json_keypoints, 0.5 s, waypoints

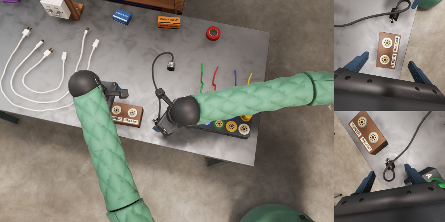R 904 253 97, 29 20 -94, 41 -91 -7, 82. L 1020 378 116, -16 -18 -97, -69 73 -2, 110. Camera 717 365 967, 23 -15 -96, -54 -84 1
{"right": {"points": [869.9, 228.9, 208.9, 883.7, 299.9, 100.4, 925.2, 207.0, 92.9]}, "left": {"points": [1039.0, 399.6, 232.2, 975.1, 425.6, 114.5, 1064.1, 330.9, 117.0]}}

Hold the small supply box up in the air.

{"right": {"points": [869.2, 229.7, 191.3, 875.2, 297.7, 80.2, 934.7, 214.8, 79.6]}, "left": {"points": [1045.1, 398.2, 204.6, 976.3, 419.2, 88.6, 1072.1, 331.4, 88.7]}}
